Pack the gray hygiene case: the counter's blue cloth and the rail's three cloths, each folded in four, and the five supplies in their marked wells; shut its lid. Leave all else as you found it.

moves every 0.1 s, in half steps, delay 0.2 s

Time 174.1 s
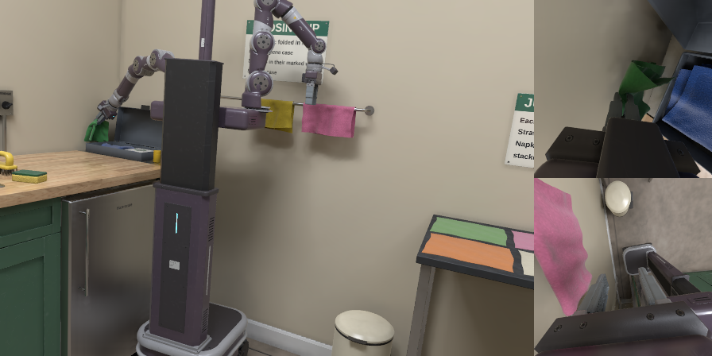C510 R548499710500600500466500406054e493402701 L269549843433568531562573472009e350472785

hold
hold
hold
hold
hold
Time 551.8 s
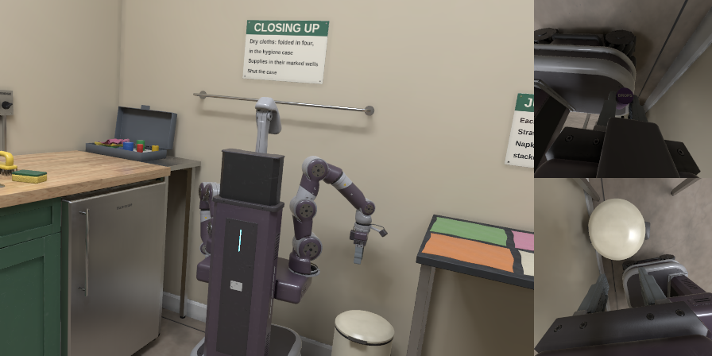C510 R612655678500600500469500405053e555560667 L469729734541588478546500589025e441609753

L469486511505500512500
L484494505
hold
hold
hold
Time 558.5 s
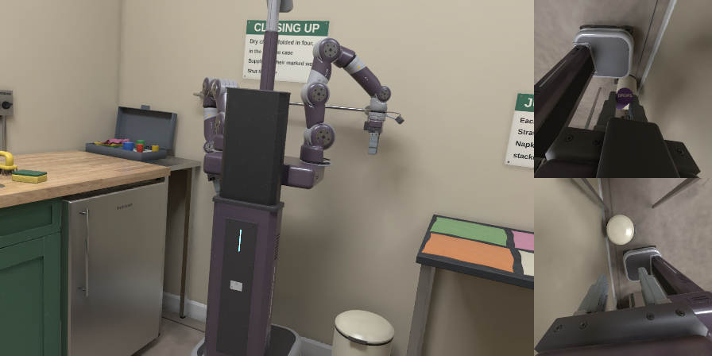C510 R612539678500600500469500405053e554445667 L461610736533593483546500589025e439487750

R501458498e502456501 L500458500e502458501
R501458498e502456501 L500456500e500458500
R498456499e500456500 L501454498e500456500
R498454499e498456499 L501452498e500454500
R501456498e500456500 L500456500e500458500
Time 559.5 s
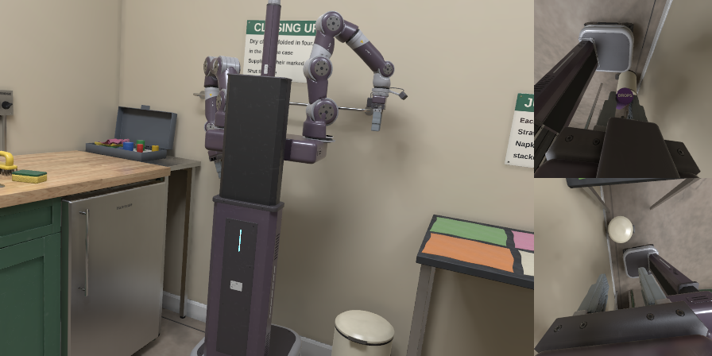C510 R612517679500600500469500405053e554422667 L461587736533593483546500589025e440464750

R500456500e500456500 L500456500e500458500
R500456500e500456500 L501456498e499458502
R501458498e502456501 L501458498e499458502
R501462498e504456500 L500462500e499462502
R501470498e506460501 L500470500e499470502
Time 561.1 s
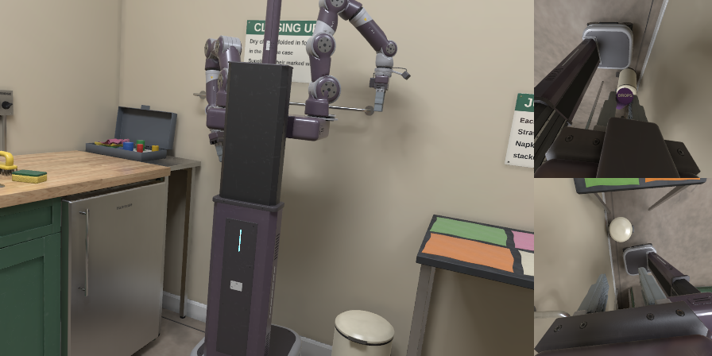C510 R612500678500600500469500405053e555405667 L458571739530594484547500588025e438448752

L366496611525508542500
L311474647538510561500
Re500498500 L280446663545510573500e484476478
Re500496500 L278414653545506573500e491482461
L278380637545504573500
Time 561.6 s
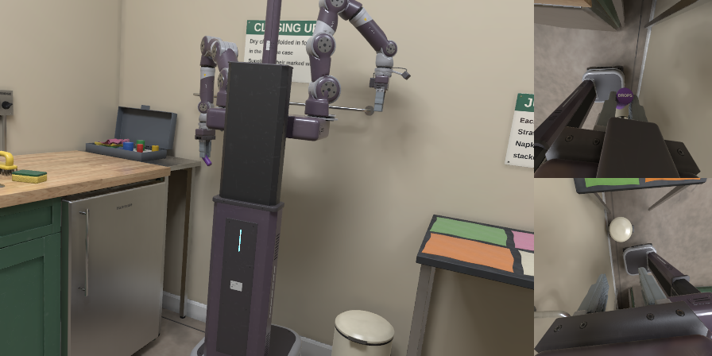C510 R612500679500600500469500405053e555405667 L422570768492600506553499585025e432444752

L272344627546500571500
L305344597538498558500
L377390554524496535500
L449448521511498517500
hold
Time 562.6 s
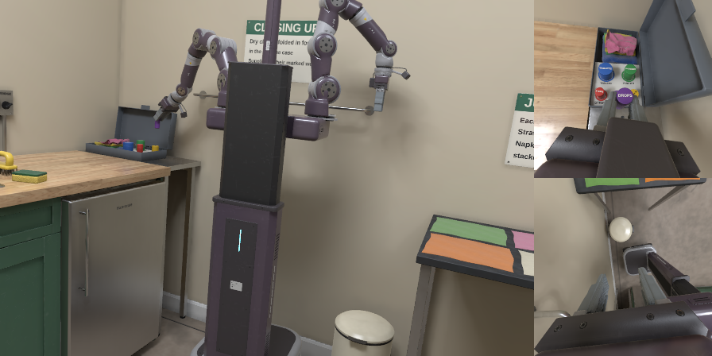C510 R612500679500600500469500405053e555405667 L365534799439569539554500584025e427440744

hold
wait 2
L496504503
L488514505
L479524510
L475530514
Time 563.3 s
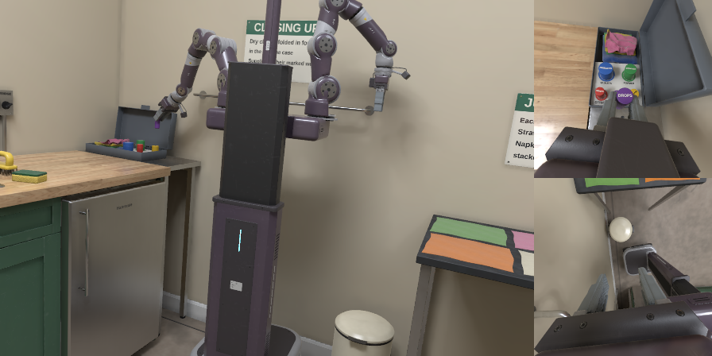C510 R612500678500600500469500405053e555405667 L365535799439570538554500584025e426441745

L475534514
L476536512
L479536510
L485538508
L487540507
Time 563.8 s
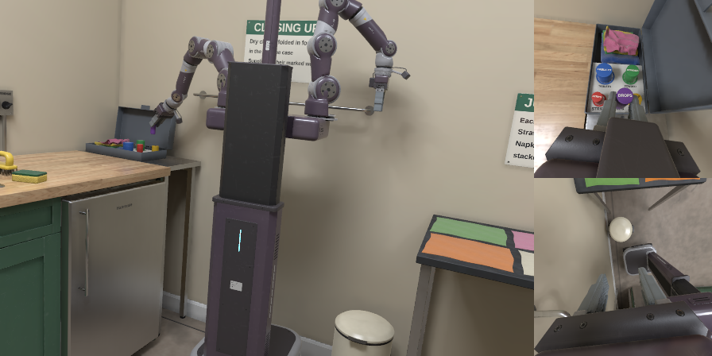C510 R612500679500600500469500405053e555405667 L358545803439570538554500584025e421451748

L488542505
L491542504
L494542503
L496536503
L499526502
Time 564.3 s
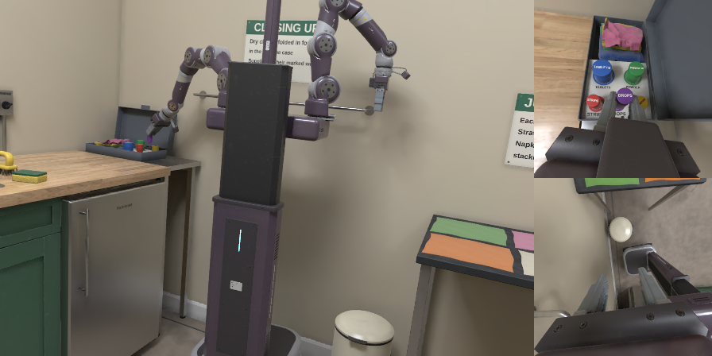C510 R612500679500600500469500405053e555405667 L354556805439570538553500585025e418462751

hold
L501500498
hold
hold
hold
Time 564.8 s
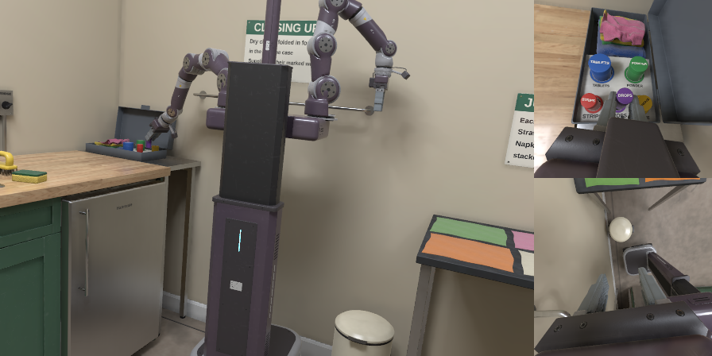C510 R612500679500600500469500405053e555405667 L354561805439569539553500584025e417466752

hold
L503496499
L503494499
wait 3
L501500498
L500504500
L500510500
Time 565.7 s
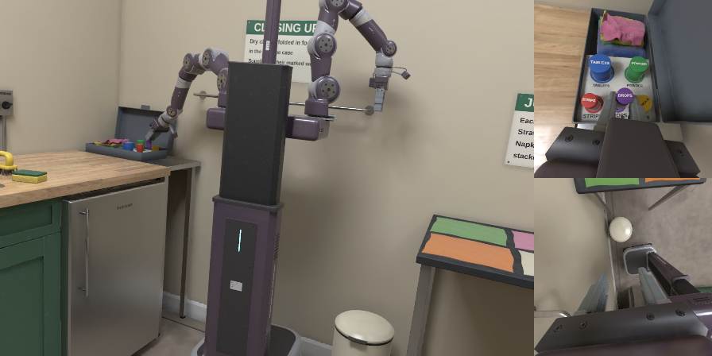C510 R612500679500600500469500405053e555405667 L354561805439569539554500584025e417466752

L501512498
L501514498
L499512497
L501512498
L501512498
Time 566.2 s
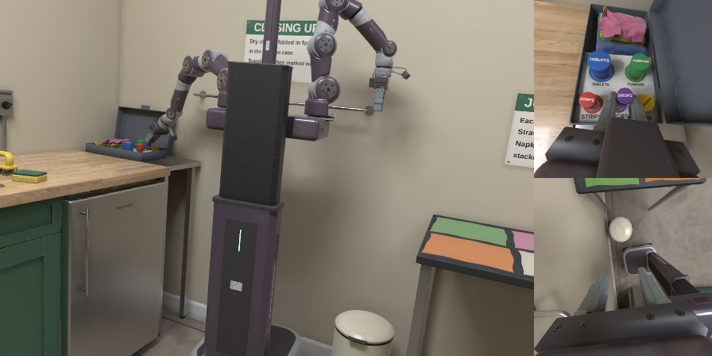C510 R612500679500600500469500405053e555405667 L353565805439569539554500584025e416469752

L503512499
L501512498
L503510499
L501506498
hold
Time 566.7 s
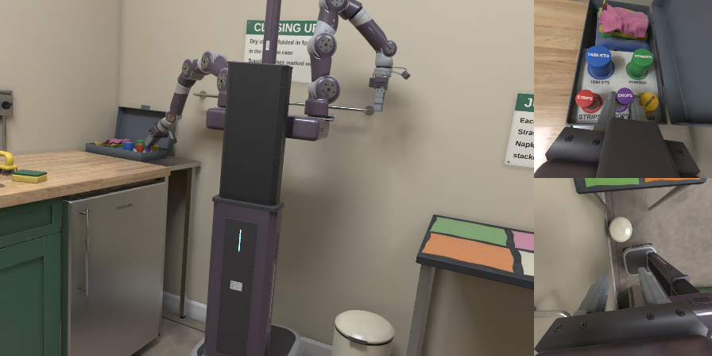C510 R612500679500600500469500405053e555405667 L353569805439569538553500585025e416473752

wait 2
L503500499
L503504499
L503508499
L501510498
L501510498
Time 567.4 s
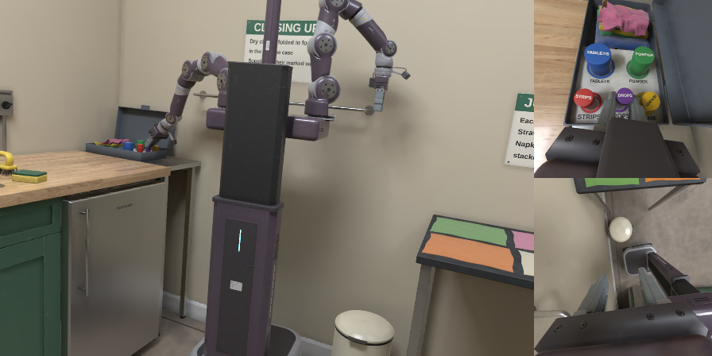C510 R612500679500600500469500405053e555405667 L353570805439569538553500585025e416474753

L503510499
L504508497
L503504499
L503502499
hold
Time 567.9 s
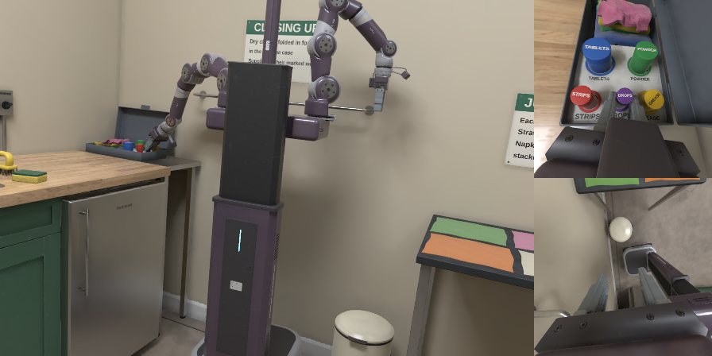C510 R612500679500600500469500405053e555405667 L353573805439569538553500584025e416477753

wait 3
L503498499
hold
hold
L503498499
hold
L503498499500500500510
hold
L501496498
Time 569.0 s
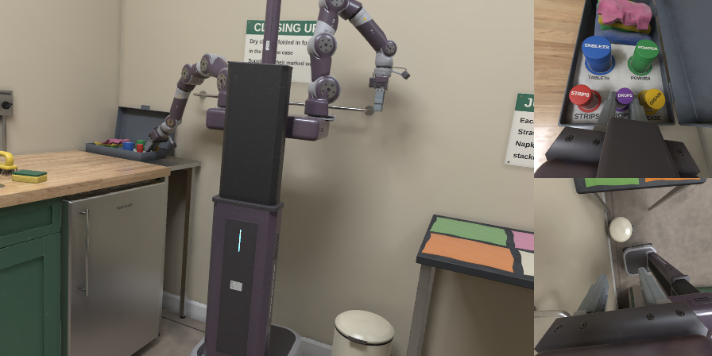C510 R612500679500600500469500405053e555405667 L353574805439569538553500585033e416477753

hold
L501496498
hold
hold
hold
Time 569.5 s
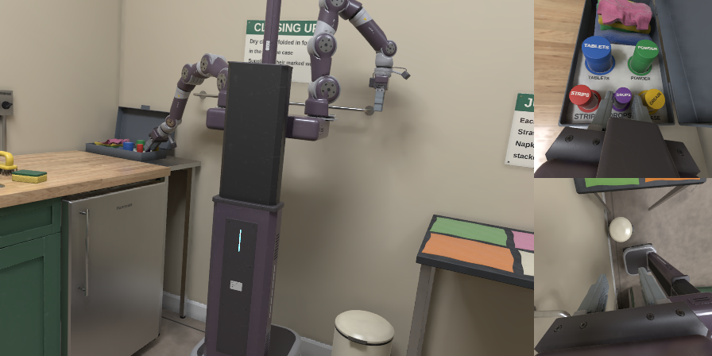C510 R612500679500600500469500405053e555405667 L353574805439569538553500585035e416477753

hold
hold
hold
Re500498500 Le509512487
Re502498501 Le517520480
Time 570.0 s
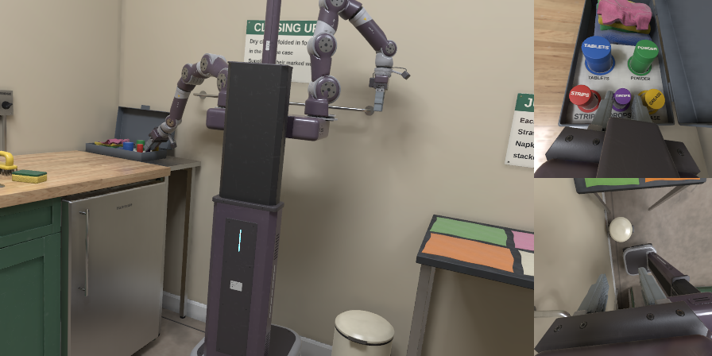C510 R612500679500600500469500405053e555405667 L353574805439569538553500585035e416477753

Re501498503 Le517520480
Re502500501 Le516520481
Le514520482
Re496506500 L501498498e514520482
Re498502499 Le513518484
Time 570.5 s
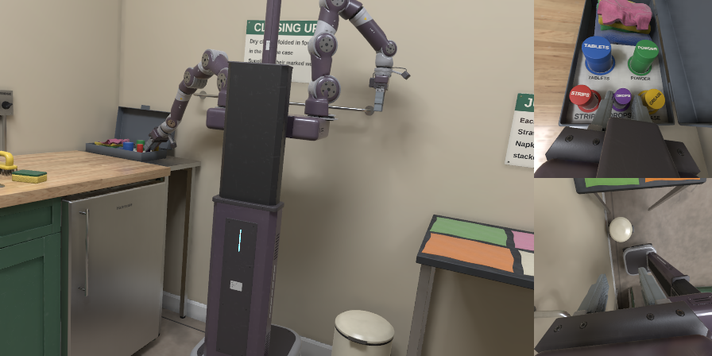C510 R612500679500600500469500405053e555405667 L353573805439569539554500584035e420482748

L505488496
L510476494
L516460490
L519448490
L521442486
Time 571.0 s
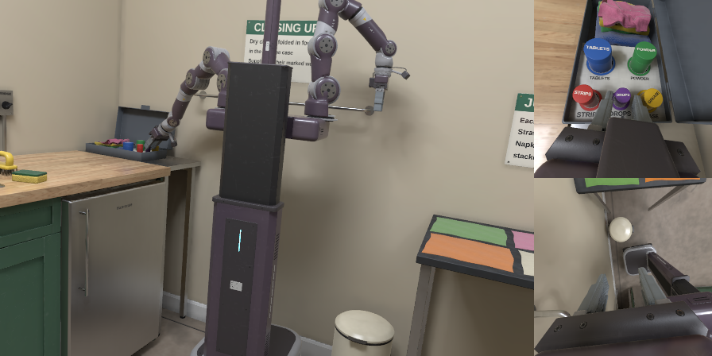C510 R612500679500600500469500405053e555405667 L355569804439569539554500584035e423480745

L521442486498500499500
L515444488497500492500
L512444490497498485500
L508444489495498479500
L508446489491498477500
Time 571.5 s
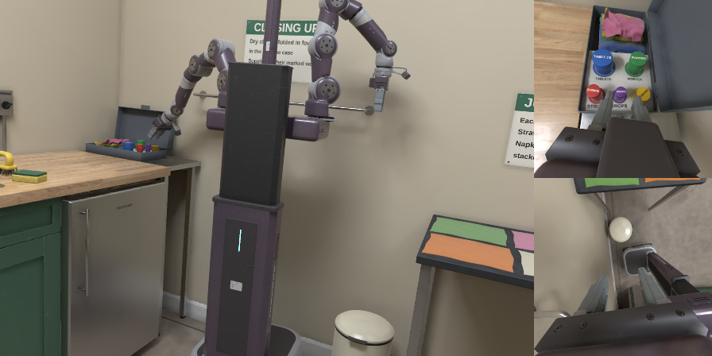C510 R612500679500600500469500405053e555405667 L359555802442573538553498585035e425464744

L506456489494500481500
L505470491496500487500
L504478493497500489500
L505480491496498491500
L505480491497498492500
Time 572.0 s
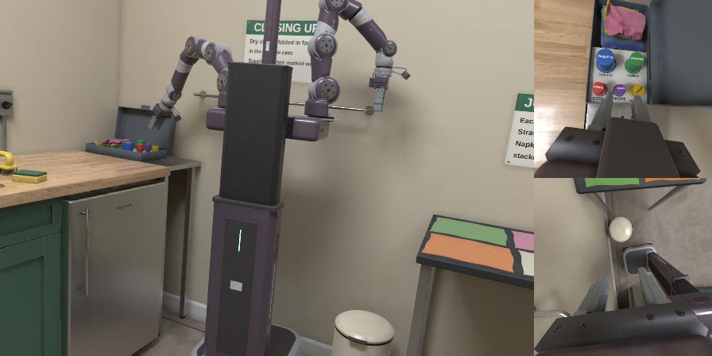C510 R612500679500600500469500405053e555405667 L360545800454582534553494585035e419446747

L504478493498500490500
L503474495497500489500
Re496508500 L502472496498500487500
L506484497
L504490500500502496500
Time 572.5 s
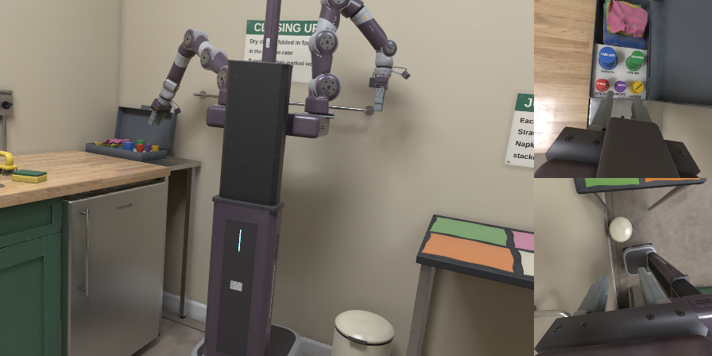C510 R612500679500600500469500405053e556404668 L360540798460586532551492586035e418441745

L502494501
hold
hold
B501506500
B502517500
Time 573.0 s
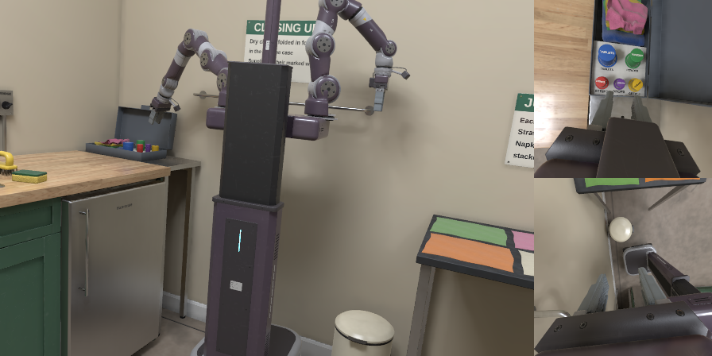C510 R612500679500600500469500405053e555405667 L360539798462587532551491585035e418441745

B503531500
B505542500
B506551500
B507557500
B507561500
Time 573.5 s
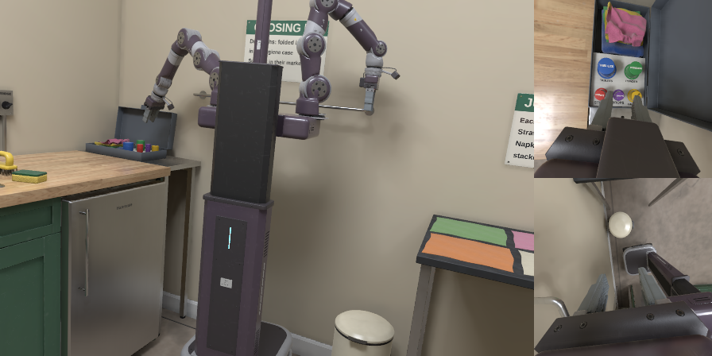C510 R597500685500600500469500405053e540405674 L345538805461587532551491585035e403441752

B507561500
B507559500
B506554500
B505546500
B504536500
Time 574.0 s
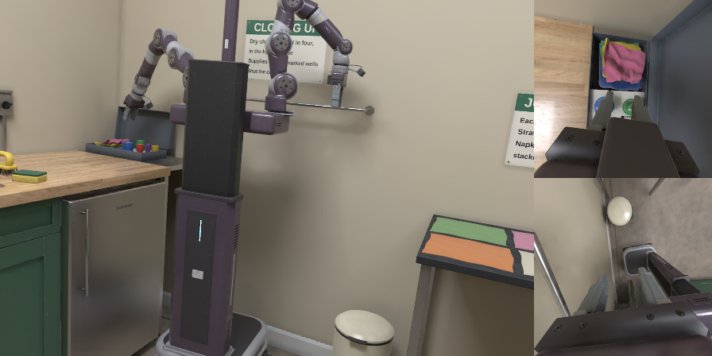C510 R568500699500600500469500405053e512405687 L317539819462587532551491585035e375441765

B503525500
B502512500
hold
hold
hold
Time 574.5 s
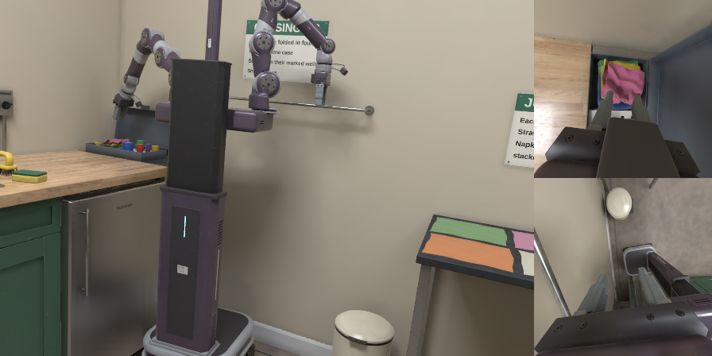C510 R558500704500600500469500405053e503405692 L306539823462587532551491585035e365440769

hold
hold
hold
hold
hold
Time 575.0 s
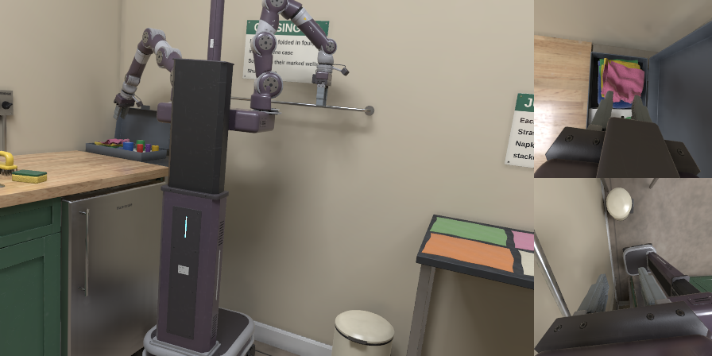C510 R558500703500600500469500405053e502405692 L306539823462587532551491585035e365441769

hold
hold
L499496502
L498490504501498503500
L497484505504498505500
